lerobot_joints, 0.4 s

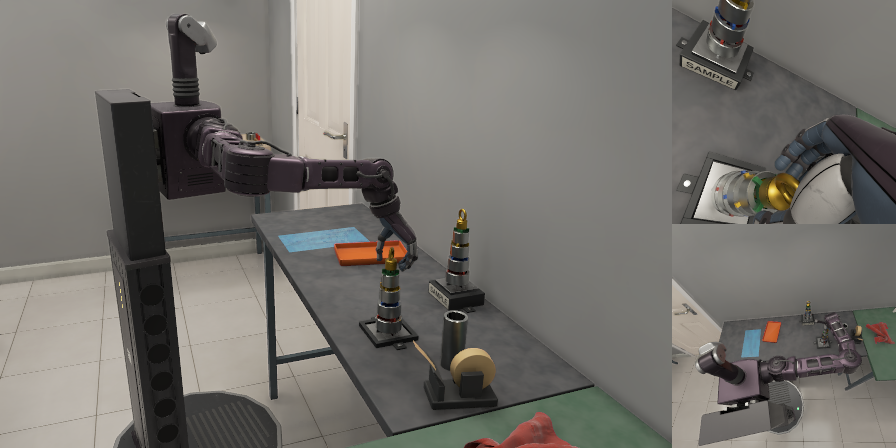R joints 77 103 -84 103 79 -65 36, 331 -513 982, -23 16 -96, 81 -52 -28, 37, tips 13 15 104, 18 64 105, 3 64 105, -11 65 102, -23 66 92. Torso joints 690. Base. Camera -346 -1451 1478, 47 82 -34, 87 -49 1
{"j1.pos": 77.1, "j2.pos": 103.2, "j3.pos": -84.3, "j4.pos": 103.1, "j5.pos": 79.3, "j6.pos": -65.4, "j7.pos": 36.1, "grip.pos": 46, "thumb_x.pos": 12.7, "thumb_y.pos": 14.7, "thumb_z.pos": 104.2, "index_x.pos": 17.9, "index_y.pos": 63.9, "index_z.pos": 104.7, "middle_x.pos": 3.2, "middle_y.pos": 64.0, "middle_z.pos": 105.1, "ring_x.pos": -10.6, "ring_y.pos": 64.9, "ring_z.pos": 102.4, "little_x.pos": -22.8, "little_y.pos": 65.9, "little_z.pos": 91.8, "t1.pos": 690.0, "forward.pos": 0.0, "left.pos": 0.0, "turn_left.pos": 0.0}

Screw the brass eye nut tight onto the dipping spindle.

{"j1.pos": 76.7, "j2.pos": 102.4, "j3.pos": -84.4, "j4.pos": 96.6, "j5.pos": 95.3, "j6.pos": -61.8, "j7.pos": -10.0, "grip.pos": 26, "thumb_x.pos": 12.8, "thumb_y.pos": 21.2, "thumb_z.pos": 104.2, "index_x.pos": 17.9, "index_y.pos": 57.8, "index_z.pos": 105.0, "middle_x.pos": 3.3, "middle_y.pos": 56.3, "middle_z.pos": 105.1, "ring_x.pos": -10.6, "ring_y.pos": 55.6, "ring_z.pos": 102.4, "little_x.pos": -22.9, "little_y.pos": 58.2, "little_z.pos": 91.8, "t1.pos": 690.0, "forward.pos": 0.1, "left.pos": 0.2, "turn_left.pos": 0.0}
